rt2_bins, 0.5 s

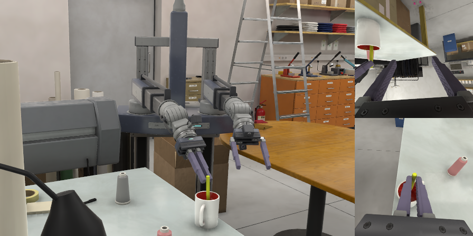R 868 16 143, 76 31 -57, 37 -93 0, 9. L 794 171 156, 86 0 -52, 0 100 0, 80. Camera 1904 -151 534, -98 8 -21, 7 100 2

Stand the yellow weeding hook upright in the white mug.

0 139 132 108 117 154 127 252 128 128 128 128 128 128 0
